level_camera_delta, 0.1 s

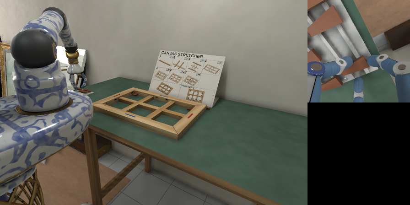R -486 374 1140, 3 100 -2, 2 2 100, 35, tips 0 -21 146, 21 13 147, -28 16 146. Base. Camera 404, 1 38 92, 100 -3 0

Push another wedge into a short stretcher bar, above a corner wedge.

R500503500500500500501t500500500i500499500m500500500
